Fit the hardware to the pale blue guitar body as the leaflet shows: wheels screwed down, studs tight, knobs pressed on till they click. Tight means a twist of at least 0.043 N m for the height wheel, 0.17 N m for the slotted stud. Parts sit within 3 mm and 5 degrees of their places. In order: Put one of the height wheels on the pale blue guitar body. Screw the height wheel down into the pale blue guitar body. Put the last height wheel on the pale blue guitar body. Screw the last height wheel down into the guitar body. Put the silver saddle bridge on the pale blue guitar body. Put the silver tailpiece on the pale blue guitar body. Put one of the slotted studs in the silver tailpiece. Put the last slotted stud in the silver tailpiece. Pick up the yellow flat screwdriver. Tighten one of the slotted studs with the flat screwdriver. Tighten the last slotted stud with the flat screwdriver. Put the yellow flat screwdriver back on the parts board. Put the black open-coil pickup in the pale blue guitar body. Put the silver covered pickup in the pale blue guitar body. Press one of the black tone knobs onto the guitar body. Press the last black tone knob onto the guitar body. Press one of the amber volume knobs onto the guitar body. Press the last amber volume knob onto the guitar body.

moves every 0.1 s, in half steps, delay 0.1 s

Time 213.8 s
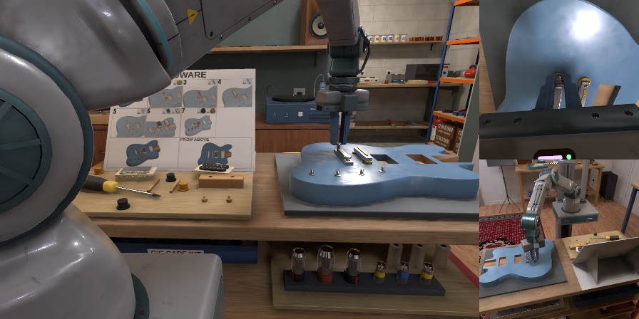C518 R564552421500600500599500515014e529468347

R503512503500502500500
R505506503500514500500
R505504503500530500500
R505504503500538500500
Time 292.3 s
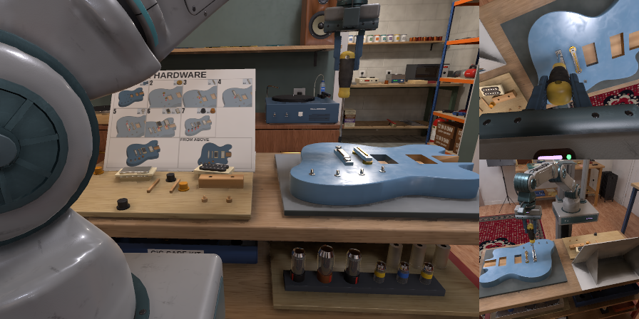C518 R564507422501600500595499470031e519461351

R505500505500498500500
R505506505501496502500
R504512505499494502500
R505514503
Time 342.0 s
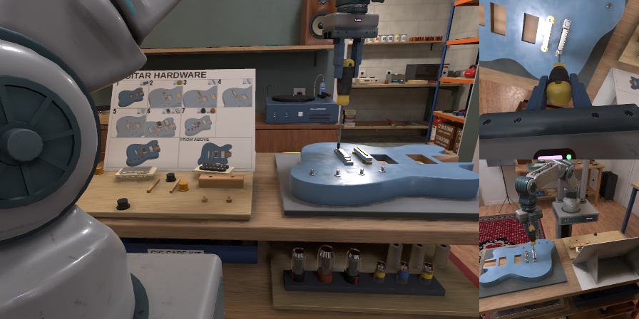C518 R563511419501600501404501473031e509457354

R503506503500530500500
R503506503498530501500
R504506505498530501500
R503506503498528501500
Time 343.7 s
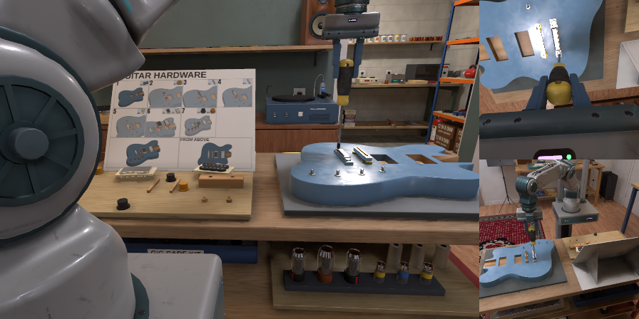C518 R563511419501600501401501515031e507457355

R505502503500504500500
hold
hold
R505502505498494501500
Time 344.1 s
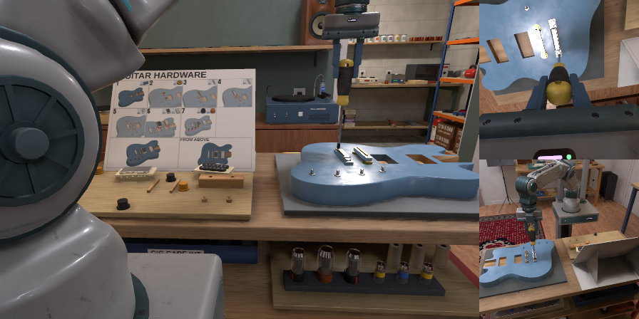C518 R563511419501600501401501517031e507457355

R505500505498486501500
R505496503500486500500
R504492501500492500500
R505486503500496500500
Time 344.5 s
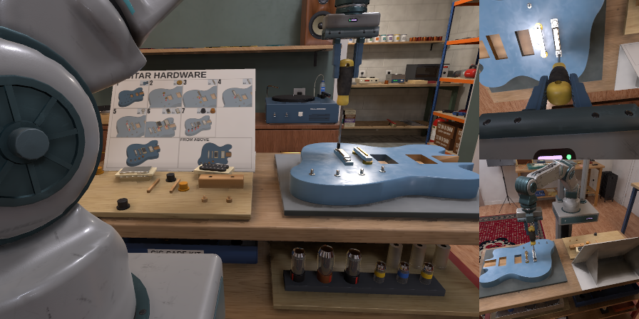C518 R563511419501600500400501510031e508457355

R504484505
R492478502
R479472498500496500500
R457476493499478496500
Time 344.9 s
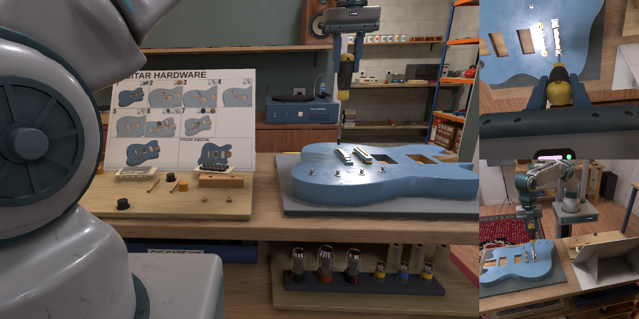C518 R562507419501600500400501508031e507456354

R441486490496456493500
R428492489493442490500
R426496488491436490500
R426498487489434491500
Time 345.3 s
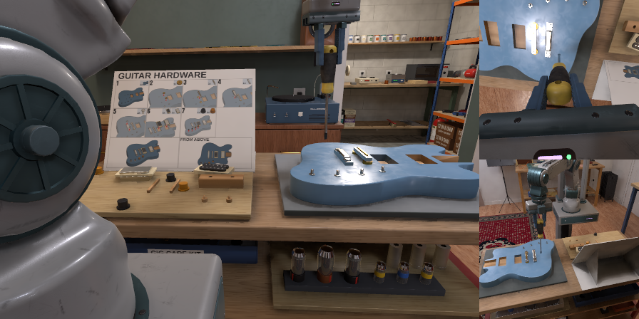C518 R550503416506600499402506481031e496445350

R428498487489434491500
R426500487487434491500
R425500486485434492500
R425500486485434492500
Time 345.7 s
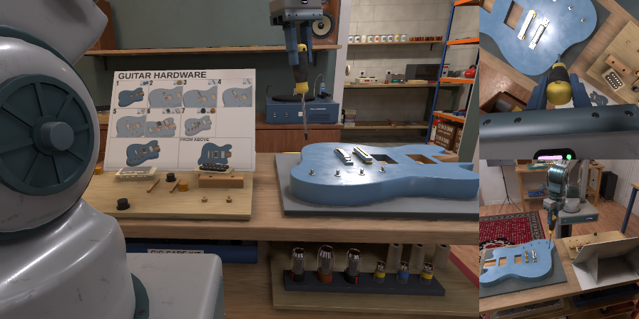C518 R534503413515599496423509437031e484435342

R426500487484436494500
R426502487481436493500
R426502487479436493500
R425500486479436493500
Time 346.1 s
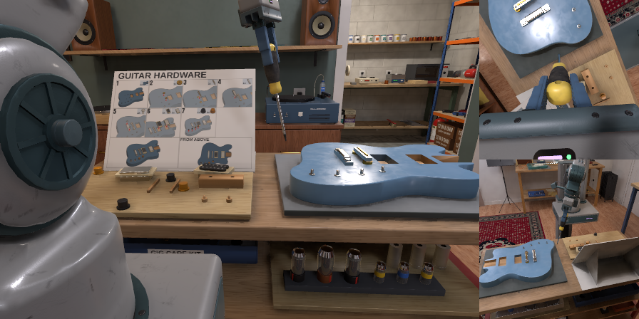C518 R518503410523597493462503408031e476429334

R425500486478438496500
R426502487476438496500
R426502487474438495500
R425500486474438495500
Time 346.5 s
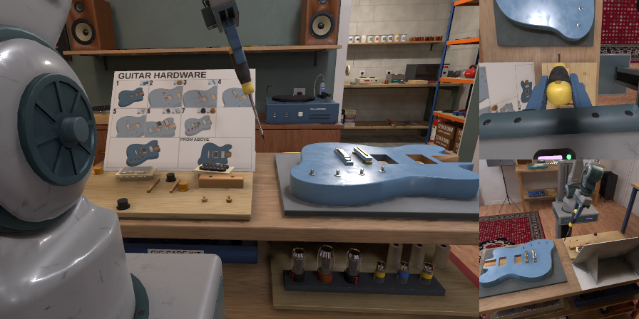C518 R502503407532594491507488401031e470426329

R425500486472438497500
R427500485470440498500
R427502485468440497500
R425502486468442497500
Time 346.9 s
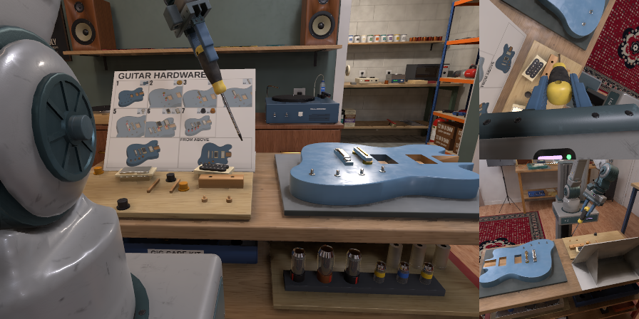C518 R485502403540591489549469419031e465424325

R424500488466442499500
R426500487465442500500
R425502486465442500500
R425502486465444500500
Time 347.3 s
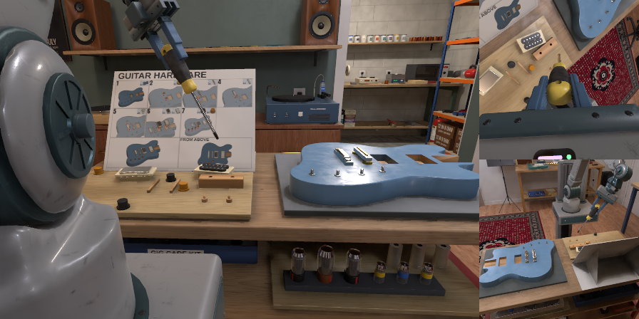C518 R469502400547587486576452456031e461425325

R427500485463444500500
R427504485461446501500
R425510486458446499500
R428516487458446499500
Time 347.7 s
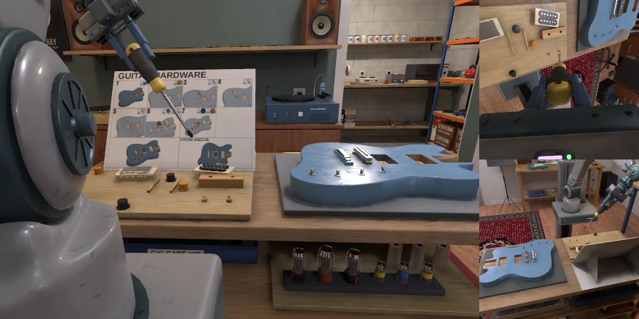C518 R453502397554582484584446504031e456426327

R432526488459448501500
R439538488457450502500
R445550488455450502500
R456562491453450503500
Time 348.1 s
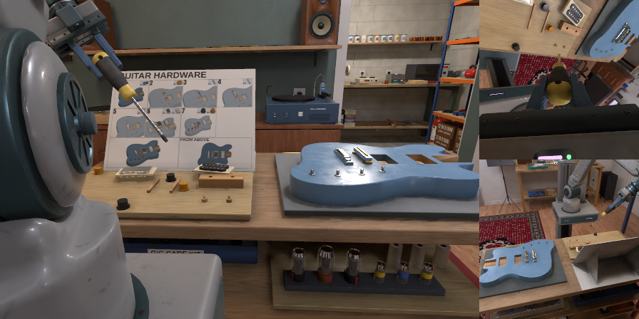C518 R437507394561577481573454551031e450430334

R467568493453452503500
R480574495453454503500e462558565
R489578497454456505500
R498574499462464504500
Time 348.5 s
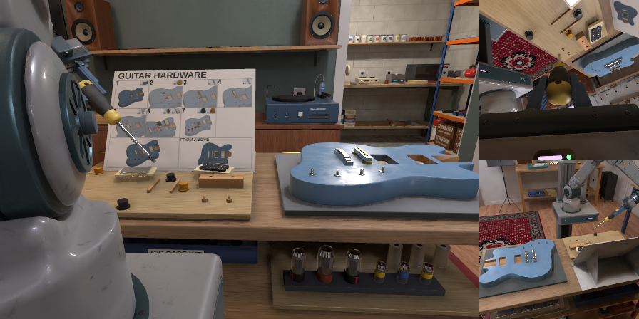C518 R429520392568571479548479585031e445438344

R501568498474476503500
R503556497486488502500
R504546499
R504526501
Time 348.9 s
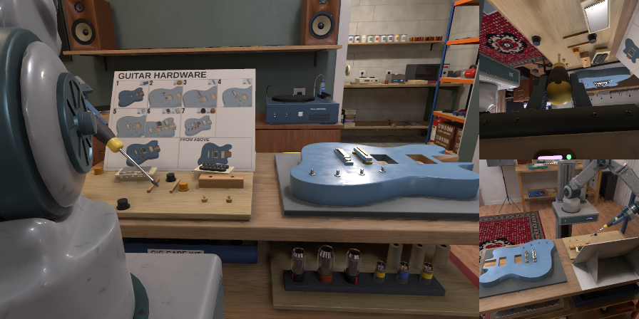C518 R428534392571567478531499595031e443445352

hold
hold
hold
R502502499
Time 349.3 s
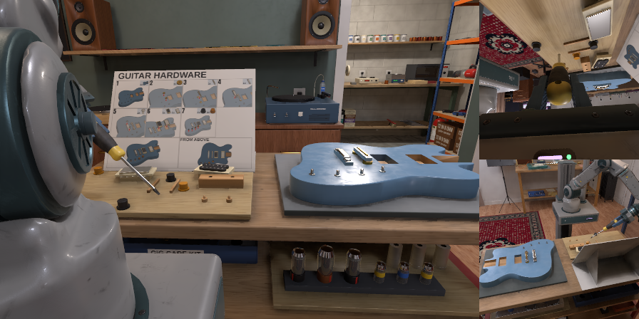C518 R429538392570567478531500595031e443446353

R501502498499498498500
R501502498
R502502499500500500500
hold
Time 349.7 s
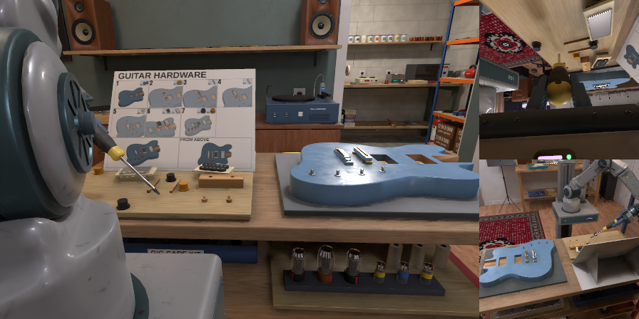C518 R428538392571567478530499595031e442446353

hold
hold
R502514499500500500508
R498530501
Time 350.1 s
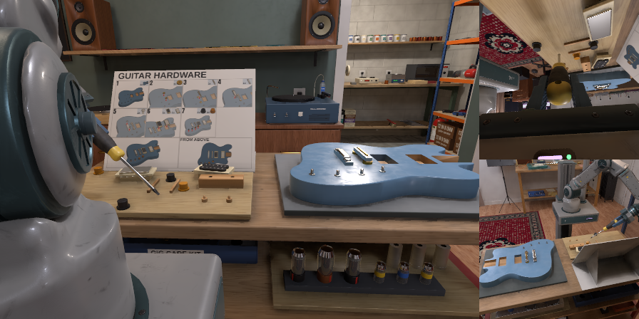C518 R428538392571567478530499595031e443446353

R485546506
R472554510
R468562511
R474564509
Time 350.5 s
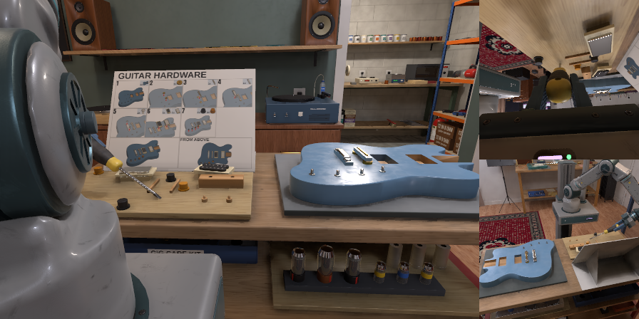C518 R424547393571567477531500595032e439452357

R479568508
R485566506
R491554505
R496540501
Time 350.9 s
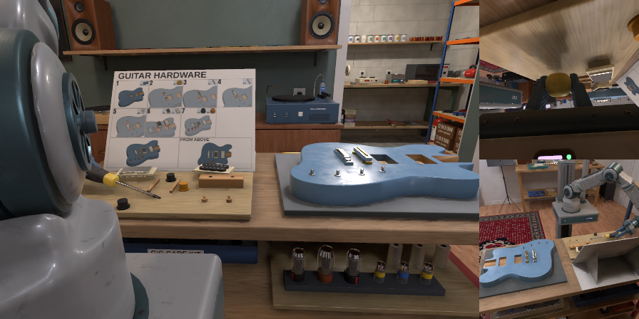C518 R419561395571566477531500595032e433463362

R498526501
R500518500
R502510499
hold
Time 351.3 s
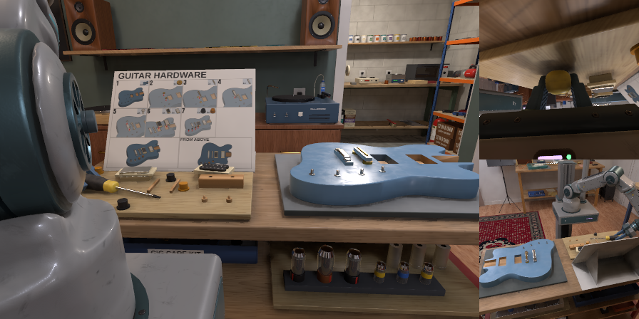C518 R418566395571567478530499595032e431467364

hold
R504502499500500500515
R504502499500500500510
hold
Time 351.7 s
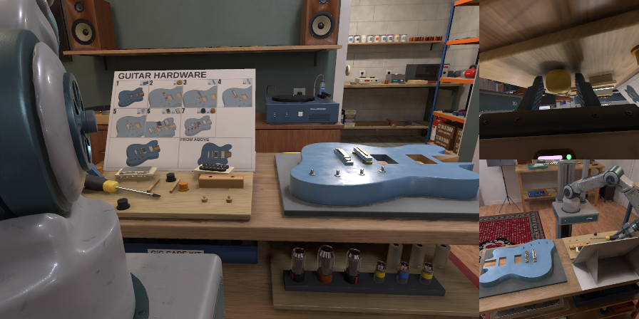C518 R418566395571566478530499595047e431467364

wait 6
R504500501
hold
hold
hold
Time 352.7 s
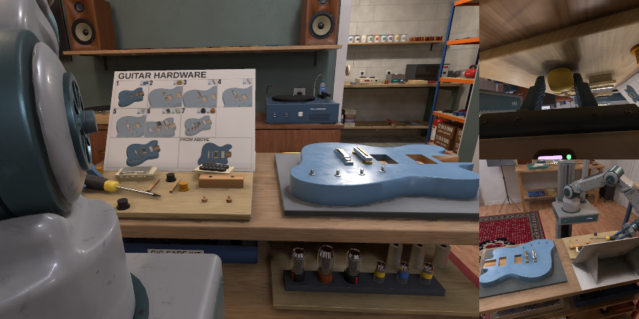C518 R419566395571567478530499595042e431467364

R502482499
R502460499503500503540
R504446501518506512540
R505444505535512521540
